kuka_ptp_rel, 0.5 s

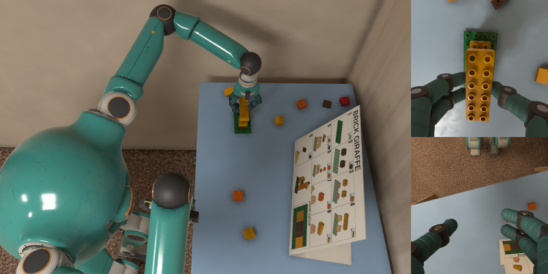R joints 128 52 -47 109 121 -115 7, 365 -75 354, 0 0 -100, 0 100 0, 55, tips 0 -37 145, 12 35 146, -12 35 146. L joints 89 108 -75 103 -77 75 30, 432 491 93, -1 0 -100, 97 24 -1, 25, tips 0 20 145, 12 -22 146, -12 -22 146. Torso joints 387. Base. Camera 499 -334 1253, -13 50 -86, 97 22 -2

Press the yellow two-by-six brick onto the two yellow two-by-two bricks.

R: GRIP(55.8)
L: PTP_REL {A1 -1.78, A2 -1.25, A3 -1.01, A4 -1.92, A5 0.05, A6 -1.47, A7 -1.99}
L: GRIP(10.2)
L: SET_thumb({thumb_x 0.0, thumb_y 1.4, thumb_z 0.6})
L: SET_index({index_x 0.0, index_y 1.3, index_z -1.3})
